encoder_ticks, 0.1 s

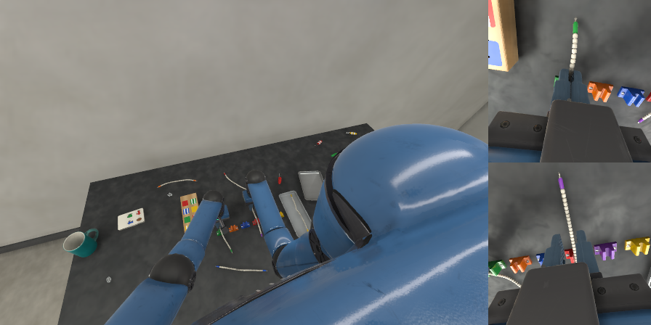R joints 21 3 89 0 -92 -1, 429 -348 59, 0 0 -100, -35 -94 0, 20. L joints -46 39 29 0 -69 26, 457 -174 40, 0 0 -100, -34 -94 0, 5. Torso joints 805. Base. Camera 92 -46 927, 51 -38 -77, -59 -81 0
2285,2079,3062,2048,1002,2040,20,1526,2496,2382,2050,1268,2345,5,805,0,0,2048

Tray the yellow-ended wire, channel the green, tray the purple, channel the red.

2285,2079,3063,2048,1002,2041,21,1526,2482,2384,2046,1302,2347,17,805,0,0,2048
